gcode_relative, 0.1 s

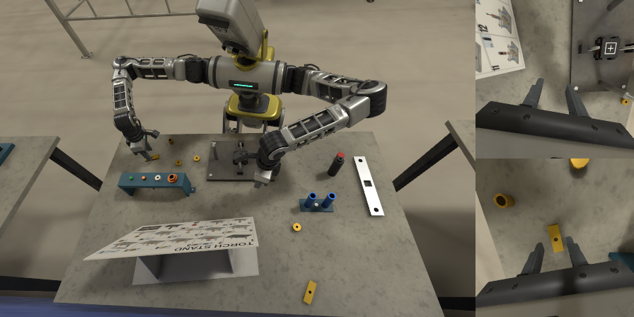R 370 -381 38, 0 0 -100, 90 43 0, 44. L 443 128 139, -1 -17 -99, -100 4 0, 44. Base. Camera 781 183 800, -51 -19 -84, -24 97 -7

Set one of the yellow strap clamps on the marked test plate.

T2 G91 G1 X22.8 Y16.5 Z-1.1 A-2.1 B-0.4 C8.9 S43.6
